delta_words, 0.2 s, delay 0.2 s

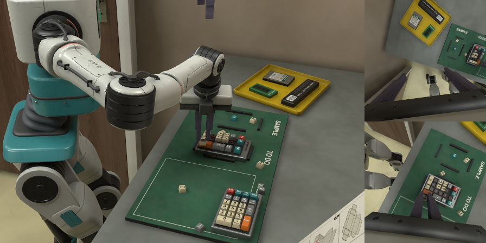R 62 703 1056, -1 97 26, 100 1 -1, 14. L 77 480 1459, 0 100 0, 15 0 -99, 128. Base. Camera 1580, 0 53 85, 100 -1 0

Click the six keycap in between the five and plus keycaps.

R right 44 down 2 away 28 cw 17 close 6 L right 0 tipaway 0 B500500500
